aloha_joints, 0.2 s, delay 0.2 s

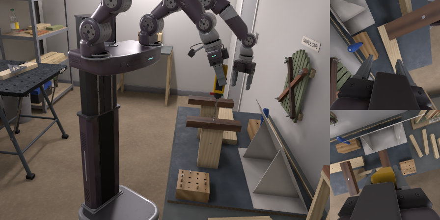R joints -17 39 1 91 5 26 -10, 575 -18 1251, 36 15 -92, 40 -92 0, 46. L joints 16 44 26 63 2 47 -111, 535 321 1135, 0 -2 -100, -100 7 0, 66. Torso joints 962. Base. Camera 983 -997 1572, -51 76 -41, 81 58 6
[0.280, 0.768, 0.454, 1.108, 0.027, 0.814, -1.937, 0.70, -0.305, 0.674, 0.019, 1.592, 0.084, 0.458, -0.175, 0.49, 0.962, 0.000, 0.000, 0.000]

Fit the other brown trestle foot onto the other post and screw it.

[0.278, 0.783, 0.446, 1.093, 0.025, 0.825, -1.934, 0.70, -0.301, 0.699, 0.029, 1.583, 0.100, 0.436, -0.192, 0.39, 0.961, 0.000, 0.000, 0.000]
